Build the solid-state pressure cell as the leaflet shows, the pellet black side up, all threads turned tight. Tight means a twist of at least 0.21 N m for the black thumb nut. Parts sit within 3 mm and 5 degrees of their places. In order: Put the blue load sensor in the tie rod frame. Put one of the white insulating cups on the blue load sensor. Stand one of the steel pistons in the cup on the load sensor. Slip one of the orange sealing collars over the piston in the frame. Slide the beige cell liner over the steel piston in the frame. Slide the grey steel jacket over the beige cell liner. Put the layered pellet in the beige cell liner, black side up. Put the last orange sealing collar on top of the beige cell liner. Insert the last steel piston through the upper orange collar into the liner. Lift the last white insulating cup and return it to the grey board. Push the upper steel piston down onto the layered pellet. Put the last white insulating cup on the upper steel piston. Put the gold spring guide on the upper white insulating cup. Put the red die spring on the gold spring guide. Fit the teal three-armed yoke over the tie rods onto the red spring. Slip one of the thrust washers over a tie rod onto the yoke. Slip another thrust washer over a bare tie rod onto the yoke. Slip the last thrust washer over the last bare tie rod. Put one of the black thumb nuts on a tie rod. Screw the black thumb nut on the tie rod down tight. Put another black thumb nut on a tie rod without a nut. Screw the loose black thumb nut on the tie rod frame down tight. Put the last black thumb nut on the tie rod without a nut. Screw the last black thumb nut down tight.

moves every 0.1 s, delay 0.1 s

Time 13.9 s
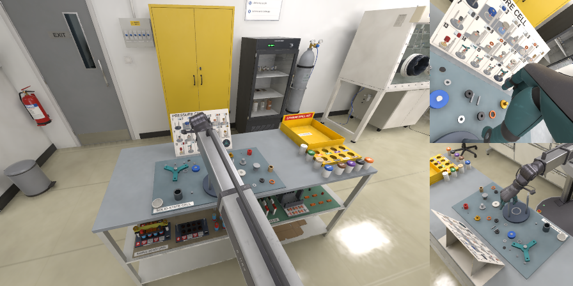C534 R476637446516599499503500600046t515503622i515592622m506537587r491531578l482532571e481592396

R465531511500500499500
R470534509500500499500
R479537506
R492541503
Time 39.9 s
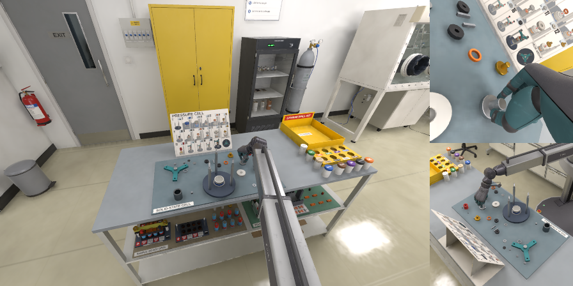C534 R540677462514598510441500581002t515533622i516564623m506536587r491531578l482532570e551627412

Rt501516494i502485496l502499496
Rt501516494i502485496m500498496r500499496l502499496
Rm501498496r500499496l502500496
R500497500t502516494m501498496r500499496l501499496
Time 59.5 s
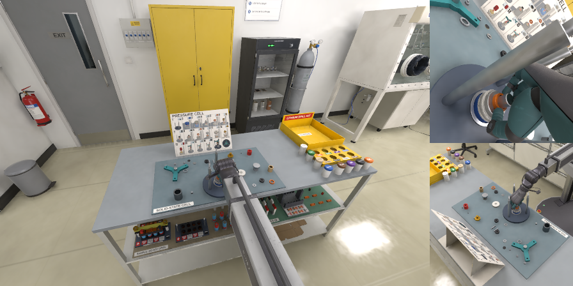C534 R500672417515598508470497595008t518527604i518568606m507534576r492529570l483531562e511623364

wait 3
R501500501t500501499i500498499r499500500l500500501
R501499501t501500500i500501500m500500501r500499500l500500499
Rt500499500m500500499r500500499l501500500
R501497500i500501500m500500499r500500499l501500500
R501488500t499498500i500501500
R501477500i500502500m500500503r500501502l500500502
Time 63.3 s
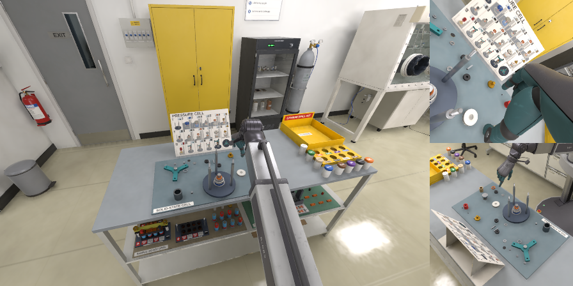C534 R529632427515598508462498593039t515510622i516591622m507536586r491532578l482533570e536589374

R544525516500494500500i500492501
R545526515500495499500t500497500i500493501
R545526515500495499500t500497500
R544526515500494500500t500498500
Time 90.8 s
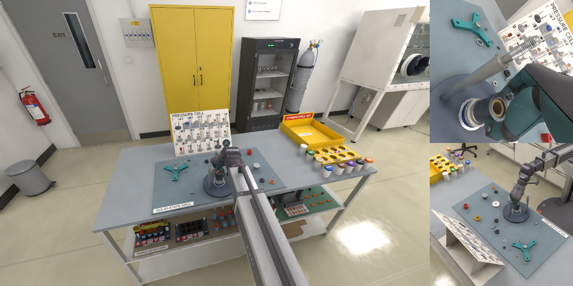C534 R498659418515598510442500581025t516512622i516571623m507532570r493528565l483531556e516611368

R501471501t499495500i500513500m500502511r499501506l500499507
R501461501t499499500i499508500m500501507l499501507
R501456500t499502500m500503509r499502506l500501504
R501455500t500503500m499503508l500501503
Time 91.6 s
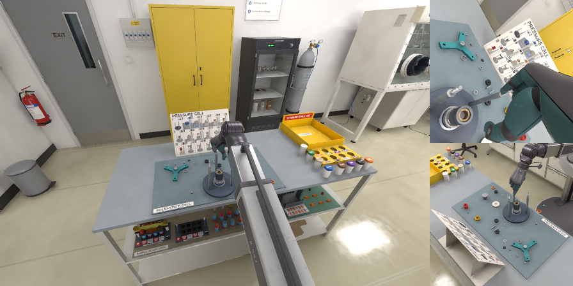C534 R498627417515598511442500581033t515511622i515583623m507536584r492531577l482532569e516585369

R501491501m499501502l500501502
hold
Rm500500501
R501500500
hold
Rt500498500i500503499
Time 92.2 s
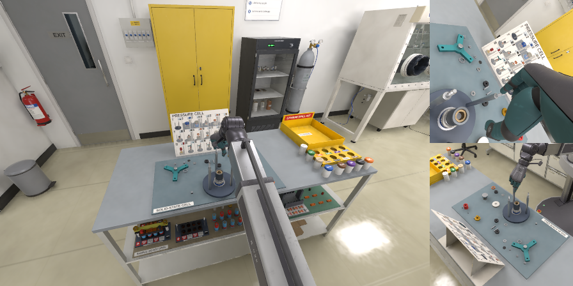C534 R498624417515598510442500581032t515513622i515583623m506536587r492532578l482532570e516583369

Rt500491501i500510499
Rt500483501i500517497
Rt500480500i501517496
Rt500485499i501512497
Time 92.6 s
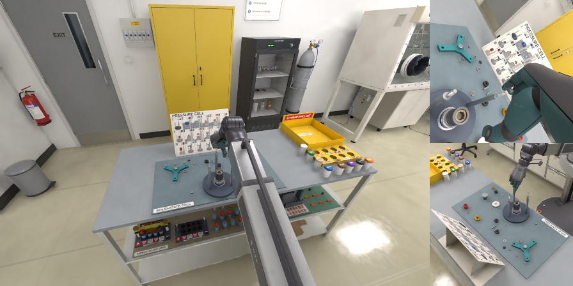C534 R498624417515598510442500581054t515498623i515598620m506536587r492532578l482532570e516583369

hold
hold
hold
B500501500
B500508500
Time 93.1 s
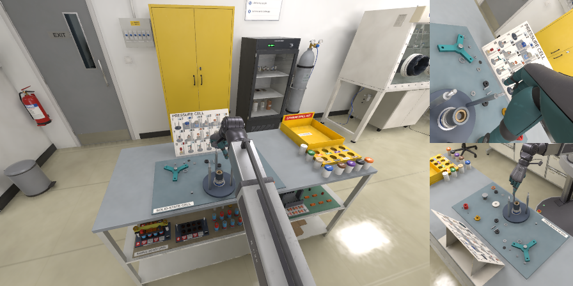C534 R498624417515598510442500581065t515490622i516603619m506536587r492532578l482532570e515583369

R501500501 B499521500
B499535500
B499545500
B499548500
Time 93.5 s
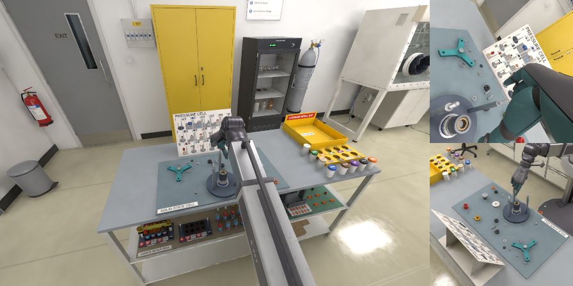C535 R498625419514598510442500581065t515490622i516603619m506536587r492532578l482532570e513583371

B499547500
B499540500
B499529500
B500515500
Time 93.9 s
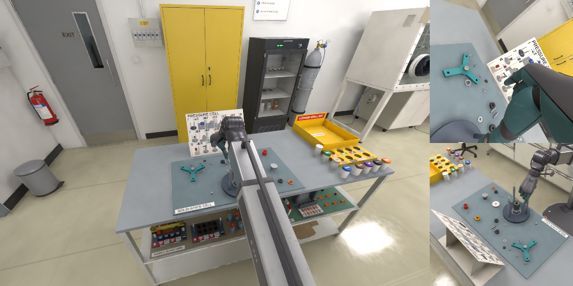C535 R505629414515598510443500582065t515490622i516603619m506536587r492532578l482532570e521587365

hold
hold
hold
hold
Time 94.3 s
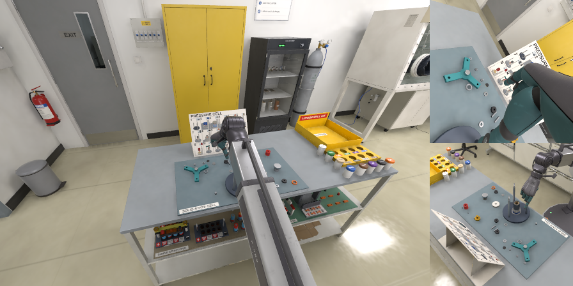C534 R510621418514598510442500581065t515490622i516603619m506536587r492532578l482532570e527579369

hold
hold
hold
R499508509500502501500t500503500i499498501
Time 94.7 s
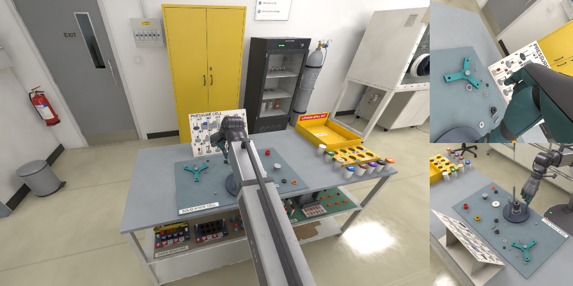C534 R509621418515598510442500581065t515490622i516603619m506536587r492532578l482532570e526579369

R496518518500504501500t500506500i499495502
R493527528500506502500t500509500i499492502
R491532533500507502500t500511500i500490503
R490535536500508502500t500510499i500490500
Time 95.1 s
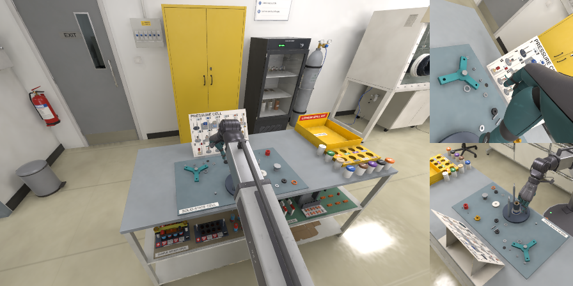C534 R506630427513599509447499585055t515497622i515597620m506536587r492532578l482532570e522588379

R490535537501509502500t500511492i500491496
R490536537501509502500t500511487i500491490
R490537537501508502500t501509487i501491486
R490536538501508503500t501509491i501491488
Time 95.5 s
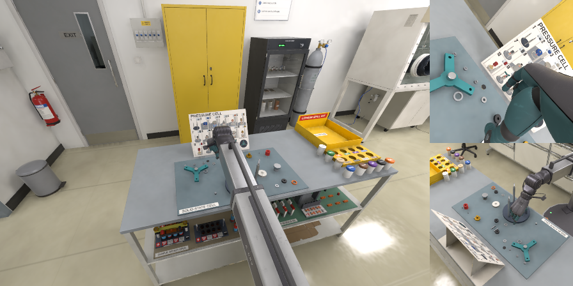C534 R501646442512599507459498591034t515511613i515585615m506536587r492532578l482532570e516601393

R490536537501508503500t502509494i502490493
R490536536501508502500t501510495i501490497
R491537535501508502500t500501499i500500499
R492537531501508502500t500506498i501496498m500499498r500499497l501499499
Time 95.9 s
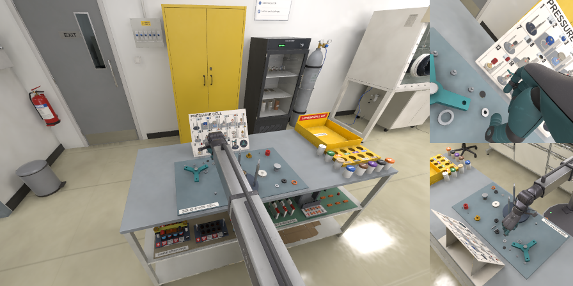C534 R496662458509599507470496595017t517522605i517573606m506536587r492532578l482532570e510615407

R493536526500506502500t500502499i500497499m500500501r500500499l500500501
R496529515500503501500t500501500i500498500m500500501l500500501
R500522506501502501500t500503499i500495499m500500499r500500498l500500499
R501512501t500501500i500499501m500501500r499500500l500500501
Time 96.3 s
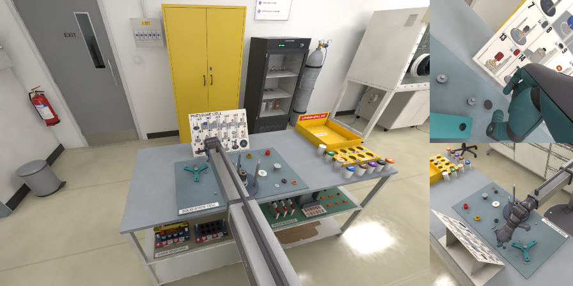C534 R494676467508600506477496597015t517524604i517571605m506536587r492532578l482532570e507627414

R501503500t500502499i500497499m500500499r500500499l501500500
Rt501499500i500501501m500500501r500500501l500501501
Rt501500500
hold
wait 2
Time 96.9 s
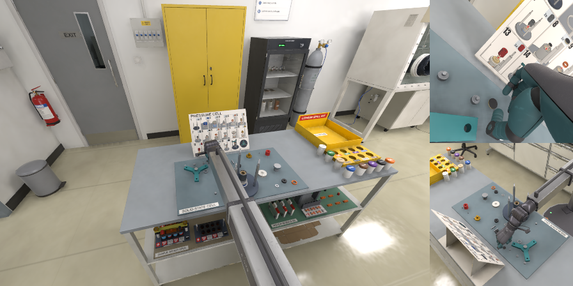C534 R494678467507600506478495597012t518526604i517570606m506536587r492531578l481533570e507628414

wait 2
R501501500
R500503501
R500504501
R500504501
R500505500
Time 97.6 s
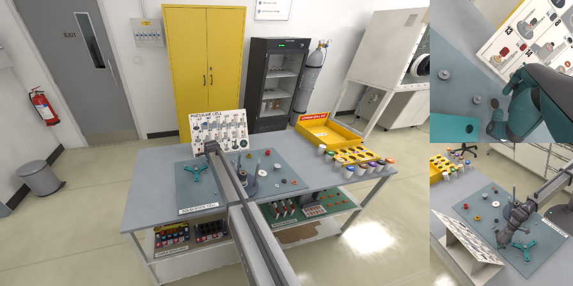C534 R493679467507600506478495597012t518526604i517570606m506536587r492531578l481533570e507629414

R500505500
R500505500
R500505501
R501505500
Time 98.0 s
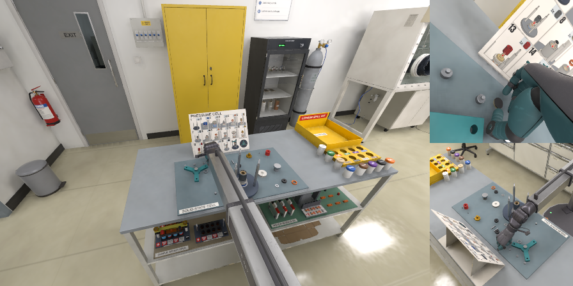C534 R493682468507600506478495597012t518526604i517570606m506536587r492531578l481533570e506631414

R501504500
R501504500
R501505500
R501499500
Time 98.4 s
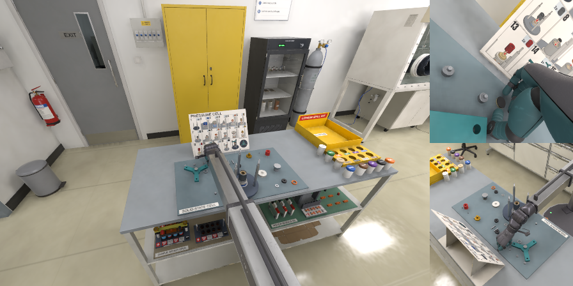C534 R493683468507600507478495597012t518526603i517570605m506536587r492531578l481533570e506632414

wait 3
R501500500
hold
Rt500502500i500497500
Rt500505500i501495499
hold
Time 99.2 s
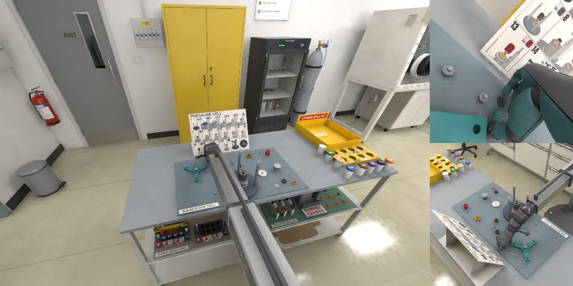C534 R493683468507600507478495597011t518527604i517569606m506536587r492531578l481533570e506632414

Ri501495499
Ri500495500
Rt500501500
Rt500502500i500495499
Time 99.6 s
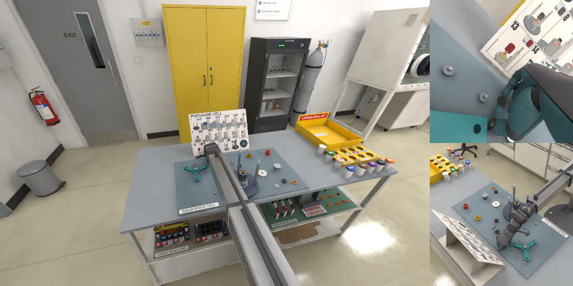C534 R493683467507600506478495597003t518531604i518563605m506536587r492531578l481533570e506632414

R501501500t500503500i501495499
Rt500504500i501495499
Rt500501499i500499499l501500500
Rt500503498i500497498m500499497r500499496l501499497
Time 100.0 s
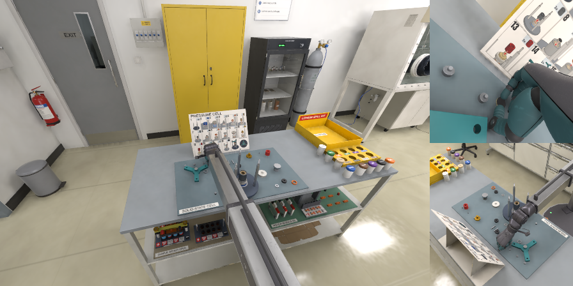C534 R493683467507600507478495597001t517532605i519560604m506536587r492531578l482533570e506632414

Rm500498496
Rt501504498i501496498m500498496r500499496l501499496
Rm500498496r500499496l502499496
R501501501t500503498m500498496r500499496
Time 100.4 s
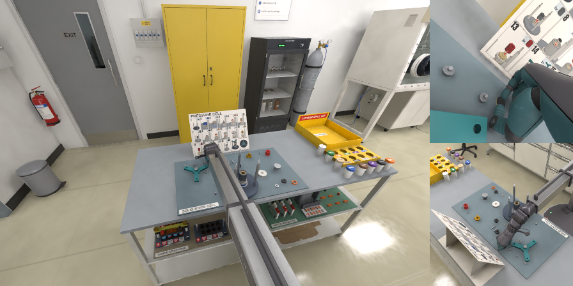C534 R493683467507600507478495597000t518533604i519561604m507534583r492530575l482532566e506632414

Rm500499496r500499496l501500496
Rm500499496r500499496l501500497
R501497500
R503488499m500500497r500499496l501500498
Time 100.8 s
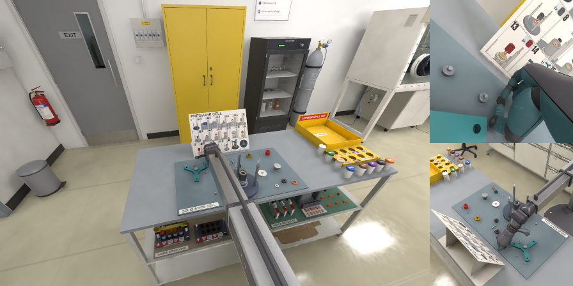C534 R493683468507600506478495597000t518534604i519561604m507533578r492529570l483531562e506632414

R506477495
R513468488
R519463481m500500498r500501498
R524463476500501499500
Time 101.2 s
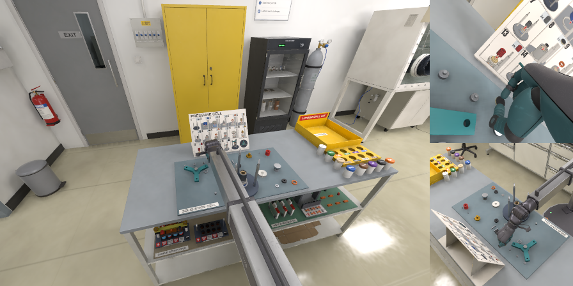C534 R498670462507600507478495597000t518534604i519561604m507533576r492529568l483531560e511621409

R526464474
R526465474500501500500
R527466474499501500500
R528465473499502500500
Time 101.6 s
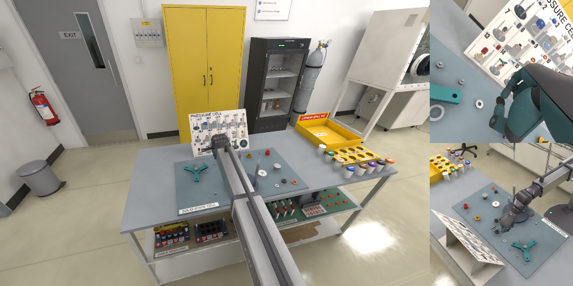C534 R507656452508599507479495598000t518534604i519561604m507533574r492529568l483531560e520608397

R527466474
R527466474
R527467474499501500500
R527467473
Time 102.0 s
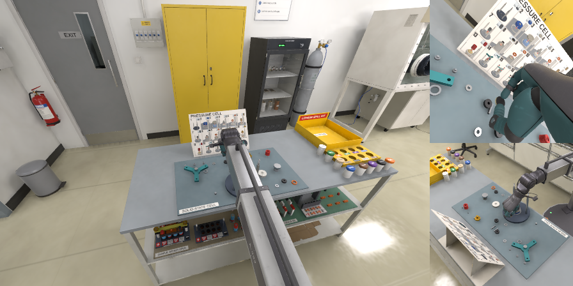C534 R519641441508599507481495598000t518534604i519561604m507533574r492529568l483531560e530595385

R528468473500502500500
R528470472
R530473470499501499500
R532480468
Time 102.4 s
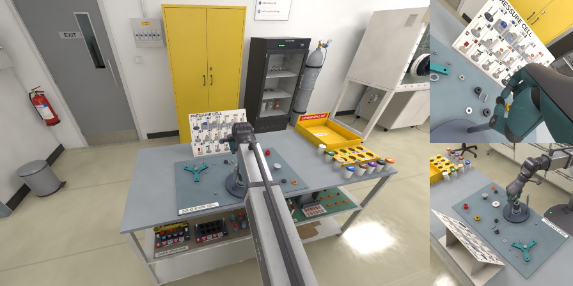C534 R532626426508599507483495598000t518534604i519561604m507533574r492529568l483531560e539584373

R531493470
R524515478
R516534486
R508541494500501500500
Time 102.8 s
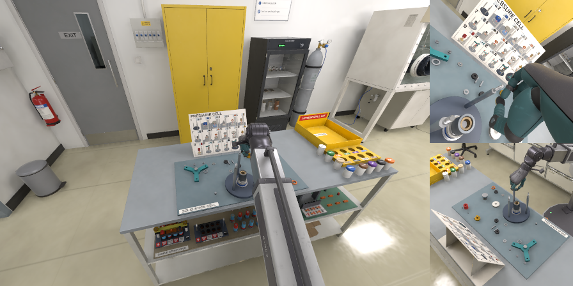C534 R542631416508599506483495598000t518534604i519561604m507533574r492529568l483531560e548589362

R503542499
R501541501
R500538500
R500529500
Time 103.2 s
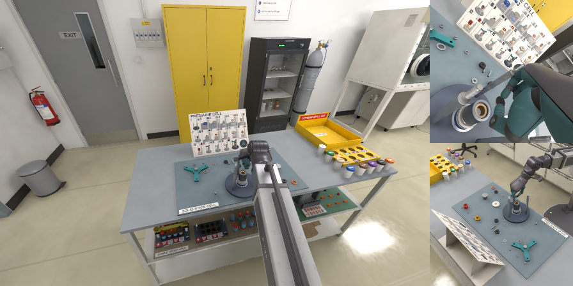C534 R543647415508599506484495599000t518534604i519561604m507533574r492529568l483531560e548604361

R501519501
R501510501
Ri500496499r499500498
hold
